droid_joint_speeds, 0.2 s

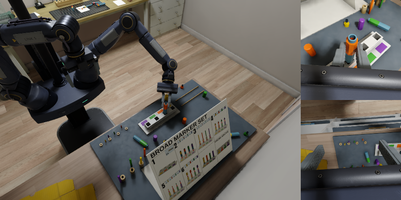R joints -53 32 -4 65 -11 99 49, 370 70 1187, 0 0 -100, 0 100 0, 110. L joints 43 36 11 82 47 54 66, 581 369 958, 60 -62 -51, -72 -70 0, 19. Torso joints 494. Base. Camera 963 -65 1726, -47 40 -78, 63 77 2

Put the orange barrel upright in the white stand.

[0.00, 0.00, 0.00, 0.00, 0.00, 0.00, 0.00, 0.00, 0.01, 0.04, 0.00, -0.01, 0.01, -0.02, -0.04, 0.85, 0.000, 0.000, 0.000, 0.00]
